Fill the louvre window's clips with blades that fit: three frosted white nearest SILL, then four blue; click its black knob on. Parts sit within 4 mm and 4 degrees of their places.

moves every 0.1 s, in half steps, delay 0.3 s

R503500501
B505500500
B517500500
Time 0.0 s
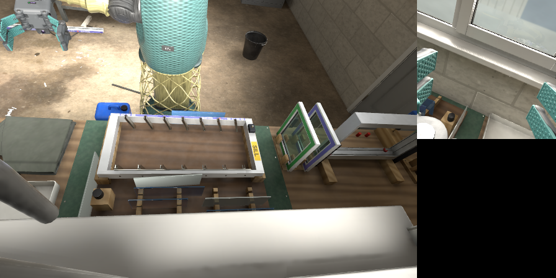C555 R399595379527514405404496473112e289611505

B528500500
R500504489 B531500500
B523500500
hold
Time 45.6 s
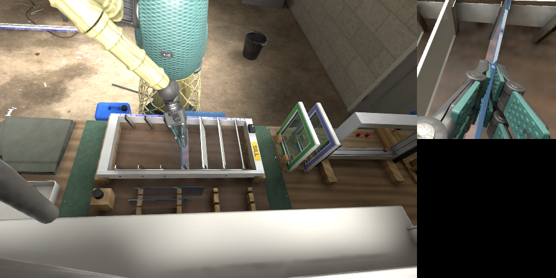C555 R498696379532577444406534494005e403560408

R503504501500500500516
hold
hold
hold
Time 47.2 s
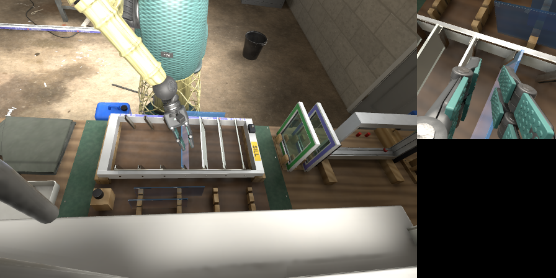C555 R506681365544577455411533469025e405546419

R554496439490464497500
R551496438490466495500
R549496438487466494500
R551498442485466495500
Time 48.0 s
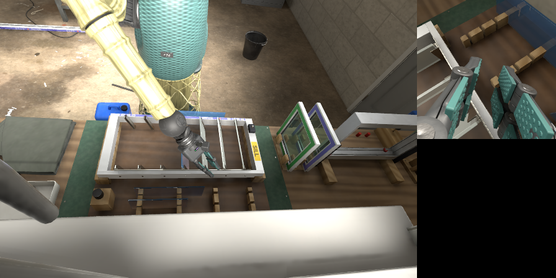C555 R529679338566570473441527424025e417560408

R543502449477472496500e493570460
R541502450477472496500
R539502451475474497500
R540504453475474497500
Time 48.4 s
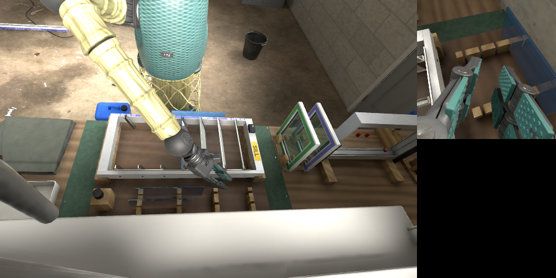C555 R539679326573565478460515409025e418574399

R540504453473474497500
R540504454474476499500
R537504456474476499500
R537502458472476500500
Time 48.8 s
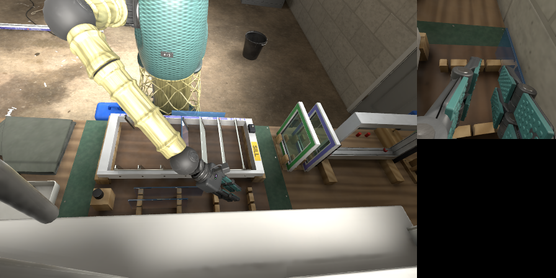C555 R547680315578560483480497402025e421587393

R533506457475478501500
R532510460477480500500
R525512469483486500500
R514514482489492500500
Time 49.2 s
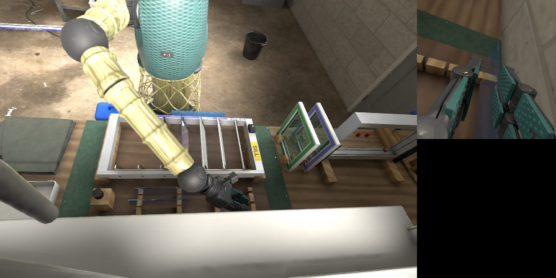C555 R555681306581558486499478402025e429599389

R506508493
R502502499
hold
R500500500
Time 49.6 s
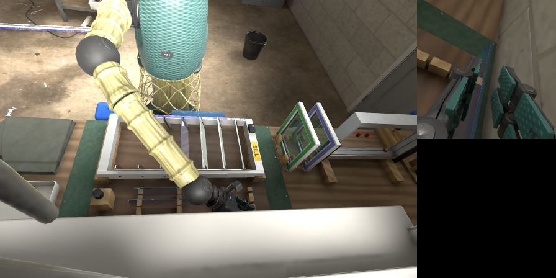C555 R559683301582557488507470405025e433607388

hold
R501502497502500499500
R502508493509500501500
R502518489520500501500
R503526486527500503500
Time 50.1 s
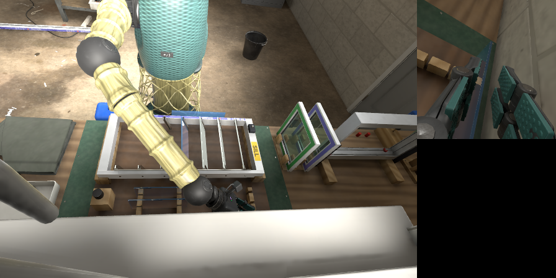C555 R559684301582556488506470405025e434608388

R501536485529500502500
R500542489529500502500
R500544494522500500500
R503536497513500499500
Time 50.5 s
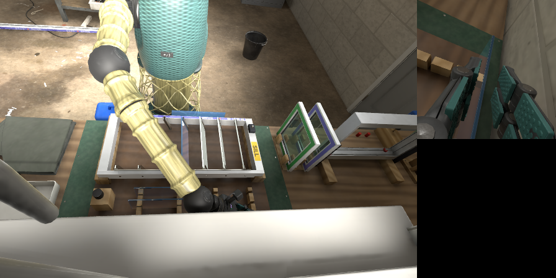C555 R559689298581559498507488401025e442616388

R500524500506500500500
R500510500503500501500
R500500500
hold
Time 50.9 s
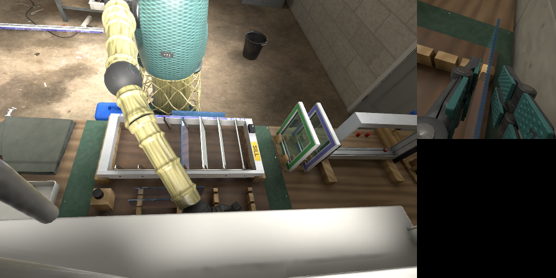C555 R559697297581559506507500400025e448627388

R500498500500500500475
hold
hold
R501500502
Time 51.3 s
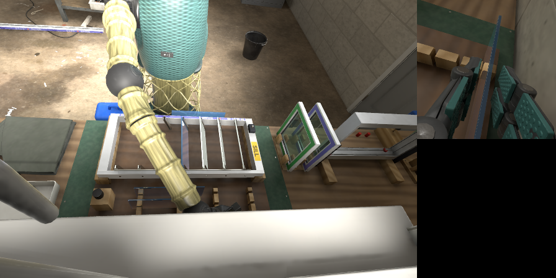C555 R559697297580559506507500400024e448627388

hold
hold
hold
hold
R500494500
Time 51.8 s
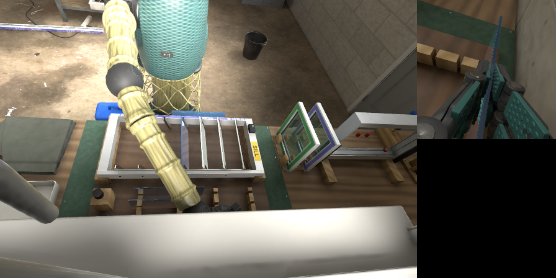C555 R559697297580559506507501400005e448627388

R500486500
R500472500
R500462500496500500500
R498466507487500501500
R497476514480500499500
R495486521471498498500
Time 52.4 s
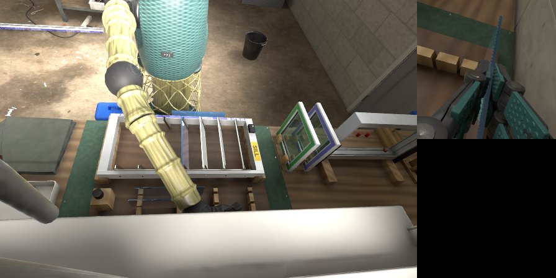C555 R560694297580559506507500400005e447623388

R497492525465498498500e438460496
R496494527463498499500
R495492532465498498500
R497478536471500498500
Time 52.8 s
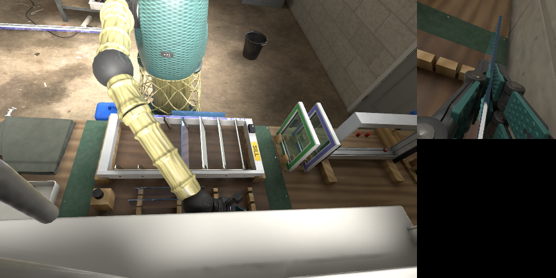C555 R559690301581558495506483402005e436612388

R497458537480500497500
R497434542489498498500
R496418545496498500500
R490418547501502502500
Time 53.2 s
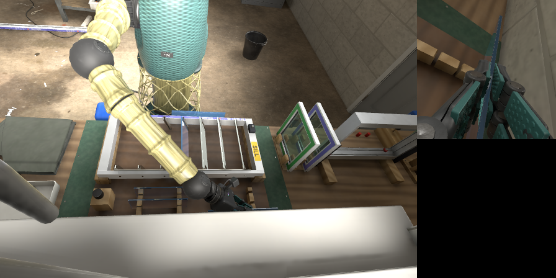C555 R559686307582554481506460409005e425605388

R481430546504508500500
R467452543511518500500
R453476539513526499500
R445488540515530499500
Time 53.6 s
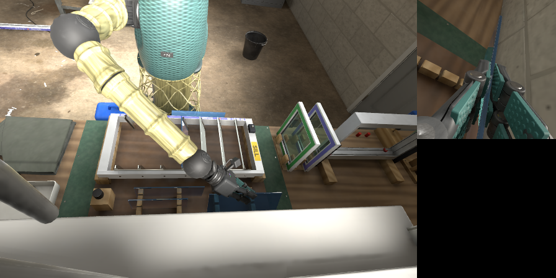C555 R557670317582554478504457410005e419587393

R440496540517530500500
R440496538519532499500
R440496538518532497500
R438496539516532496500
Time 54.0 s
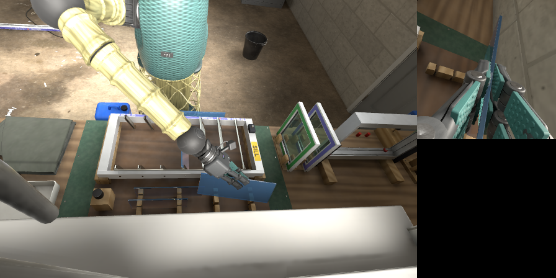C555 R546665326577555468485466407005e412572400

R435498538516532496500
R436498540517532494500
R436498540517534494500e462466530
R434498540516534492500e461470528
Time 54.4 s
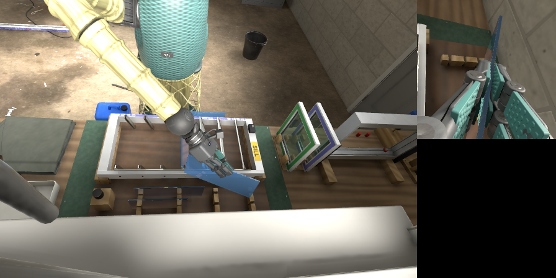C555 R532665334569558457462478410005e405562407

R434496540514532492500
R434498540513532491500
R433500538513532489500
R432500539513532489500
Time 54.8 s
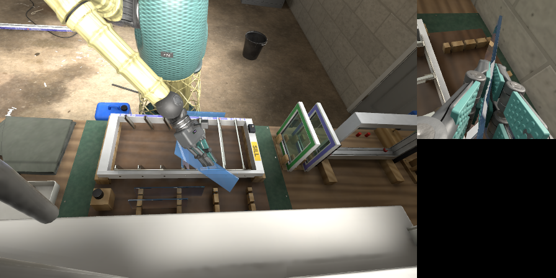C555 R518664343560560447439492421005e395556413

R432498541513532489500
R433498543512534487500e439506519
R430500542511534485500e436512518
R430500542509532486500
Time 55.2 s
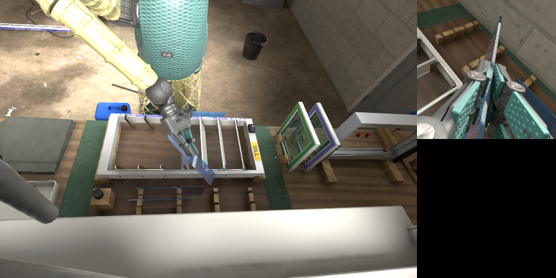C555 R502664352551561439422504438005e380556416

R430500542509532486500
R430500546509534484500
R430502546507534484500
R431504544505532485500
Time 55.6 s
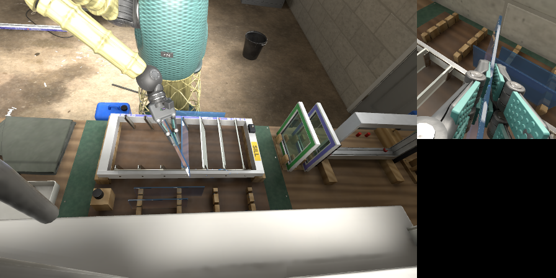C555 R487664362541561432410517460005e366559421

R439506541505530485500e452522514
R461518532504522488500e472524500
R482528520503514492500e495528487
R498530507501508497500e507524478
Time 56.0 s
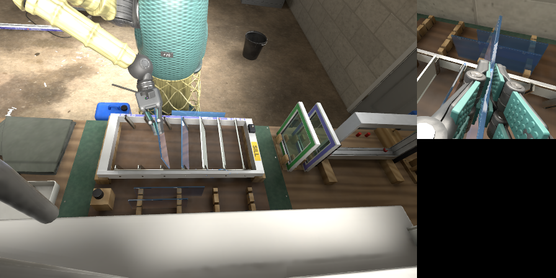C555 R471665372531560426406529484005e353564424

R505522502e510516481
R505510502e506508489
Re501502497
R501500502501500497500
